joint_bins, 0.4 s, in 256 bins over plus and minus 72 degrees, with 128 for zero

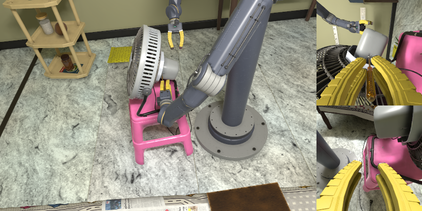R joints 57 51 -123 95 -11 20 -143, 370 -202 658, 0 77 -64, 100 0 0, 35. L joints 40 33 -104 52 -13 84 102, 451 138 674, -1 -100 -3, -12 3 -99, 9. Camera 424 1111 1589, 6 -67 -74, -100 2 -10

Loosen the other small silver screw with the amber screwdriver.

128 128 128 128 128 128 128 78 135 126 112 127 141 134 198 0
